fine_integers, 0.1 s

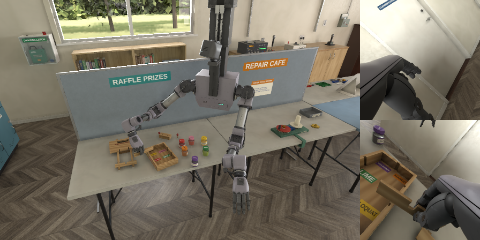R 478 -415 849, -6 4 -100, 56 83 0, 0, tips 15 40 123, 21 55 126, 5 54 125, -12 41 57, -28 39 52. L 715 292 891, 41 16 -90, -90 -7 -42, 96, tips 15 12 123, 26 -105 124, 5 -106 125, -16 -106 122, -40 -102 103. Base. Camera 1439 294 1789, -80 -33 -50, -37 93 -2
47800,-41548,84863,-8977,-29375,-254,0,1468,4017,12347,2106,5455,12603,500,5448,12500,-1159,4102,5682,-2751,3912,5167,71543,29151,89064,-20272,18146,-2825,9600,1502,1196,12309,2592,-10542,12444,500,-10619,12530,-1612,-10633,12168,-3972,-10202,10319,0,0,0

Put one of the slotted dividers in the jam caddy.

46464,-35573,85364,-8620,-29483,575,0,2081,7553,10303,1903,3124,11480,500,3668,11430,-1159,4302,5582,-2731,3931,5133,71546,29187,89076,-20267,18147,-2833,9600,1500,1195,12309,2592,-10541,12444,500,-10617,12530,-1612,-10633,12168,-3972,-10201,10319,0,4,-3
